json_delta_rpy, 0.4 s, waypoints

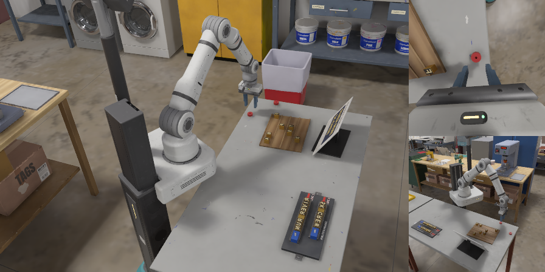R 588 154 63, 1 1 -100, -41 91 0, 41. Base. Camera -589 -1168 1244, 44 66 -61, 79 -60 -9

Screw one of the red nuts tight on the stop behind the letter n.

{"arm": {"position": {"x": -12.4, "y": -5.6, "z": -37.8}, "rotation": {"roll": 0.0, "pitch": 0.1, "yaw": 0.0}}}
